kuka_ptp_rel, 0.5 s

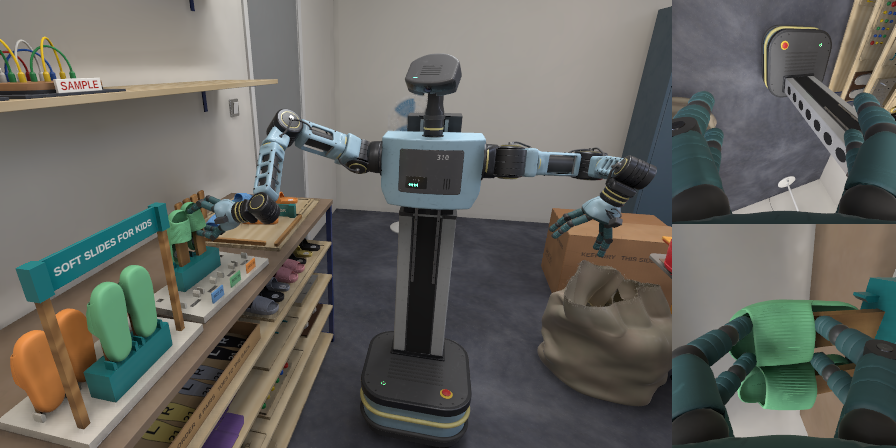R joints -43 129 10 94 -126 94 128, 443 -631 193, -9 -96 -25, -2 26 -97, 50, tips 19 -33 131, 19 33 131, -19 33 131, -19 -34 131. L joints 102 118 -93 123 -68 105 -78, 242 413 138, -13 -37 -92, 6 -93 36, 112, tips 19 66 131, 19 -66 131, -19 -66 131, -19 66 131. Torso joints 655. Base. Camera 1381 16 594, -90 -23 -37, -24 97 -2

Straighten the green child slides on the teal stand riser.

R: PTP_REL {A1 -1.05, A2 0.22, A3 0.39, A4 -0.41, A5 0.26, A6 0.00, A7 0.52}
R: GRIP(35.2)
